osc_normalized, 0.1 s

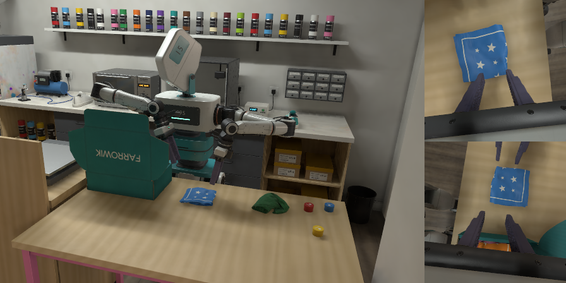R 353 56 155, 5 40 -92, 100 3 6, 47. L 369 253 90, 7 -20 -98, -100 -2 -7, 49. Base. Camera 1747 619 747, -91 -25 -32, -28 96 4

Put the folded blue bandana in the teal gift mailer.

[-0.002, 0.084, -0.058, -0.003, 0.017, 0.002, 0.27, -0.019, -0.009, -0.022, 0.000, 0.000, 0.000, 0.28, 0.000, 0.000, 0.000]
